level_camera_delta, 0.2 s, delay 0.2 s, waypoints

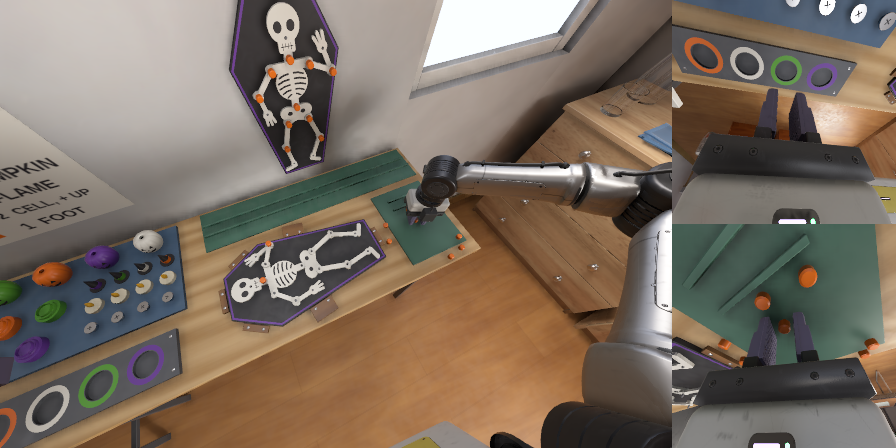R 234 557 335, 1 100 0, 100 -1 -1, 24. L -519 402 -34, 0 100 0, 91 0 41, 18. Camera 580, 0 87 49, 100 0 0

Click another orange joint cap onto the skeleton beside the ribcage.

R500503500500500500476 L500500500500501500500
